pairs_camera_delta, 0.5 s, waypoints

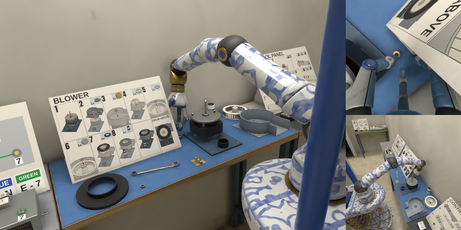R 14 52 1115, -4 99 13, -71 -12 69, 27, tips 0 -21 147, 19 11 147, -19 11 146. Base. Camera 1351, -7 -92 -39

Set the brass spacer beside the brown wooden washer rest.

position x=+13 y=+31 z=-8 rotation rx=+0.6 ry=+0.6 rz=-2.6 grip=+1 thumb thumb_x=+0 thumb_y=+1 thumb_z=+0 index index_x=-1 index_y=+0 index_z=+0 middle middle_x=+1 middle_y=+0 middle_z=+0 | base forward=+0 left=+0 turn_left=+0.0
